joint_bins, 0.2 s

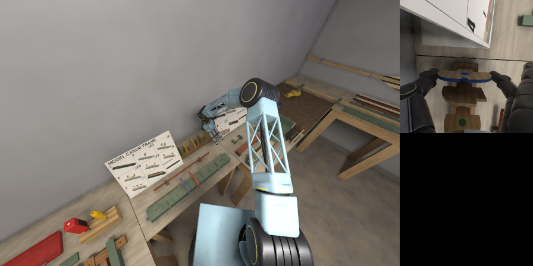R joints -2 61 29 87 -60 45 -163, 810 226 72, 18 -18 -97, -69 -72 0, 107, tips 0 -70 176, 30 118 163, 0 60 178, -30 118 163. Torso joints 653. Base. Camera 18 214 953, 66 9 -74, 13 -99 0

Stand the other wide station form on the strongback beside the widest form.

128 128 128 128 128 128 128 153 128 129 128 128 125 130 128 128 128 128 125 130 128 128 128 128
